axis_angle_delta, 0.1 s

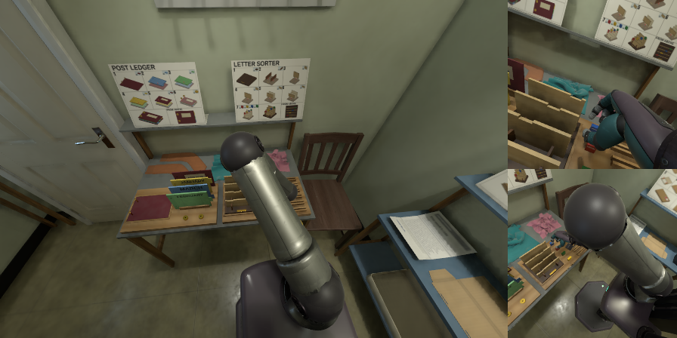R 551 65 162, 28 36 -89, 96 -2 30, 11, tips 15 27 124, 16 64 125, 6 44 73, -10 40 65, -21 39 59. Base. Camera 21 147 867, 66 -6 -75, -9 -100 0

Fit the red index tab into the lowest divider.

position: 1.4 -2.2 -1.3; rotation: -0.72 0.13 0.68 1.4; gripper: 1.1; thumb: 0.0 -0.1 0.0; index: -0.1 0.0 0.0; middle: 0.0 0.0 0.1; ring: 0.0 0.0 0.2; little: 0.0 0.0 0.0
